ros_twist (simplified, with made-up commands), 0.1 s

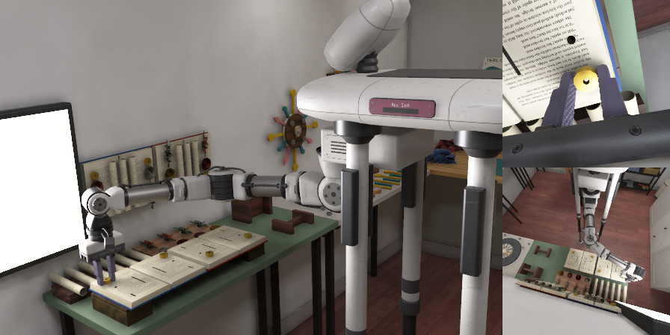R 742 410 84, 0 0 -100, 11 99 0, 24. Base. Camera -456 1153 723, 64 -73 -25, -76 -65 -5

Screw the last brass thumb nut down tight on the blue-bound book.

twist: {linear: {x: 0.000, y: -0.004, z: -0.004}, angular: {x: -0.01, y: 0.00, z: -2.09}}
gripper: {position: 0.018}
cmd_vel: {linear: {x: 0.000, y: 0.000}, angular: {z: 0.00}}
